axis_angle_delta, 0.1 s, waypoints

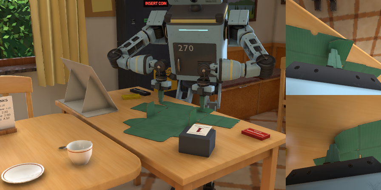R 303 -150 19, -1 -2 -100, 25 97 -2, 0. L 367 109 23, 1 0 -100, 24 97 0, 0. Base. Camera 2043 401 541, -90 -34 -26, -35 94 -1

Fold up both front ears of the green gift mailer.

right position: 0.5 0.8 1.3; rotation: 0.93 -0.14 0.34 1.7; gripper: 0.0
left position: -0.2 -0.3 -0.4; rotation: -0.54 -0.02 0.84 0.4; gripper: 0.1
base: -0.1 0.0 0.0
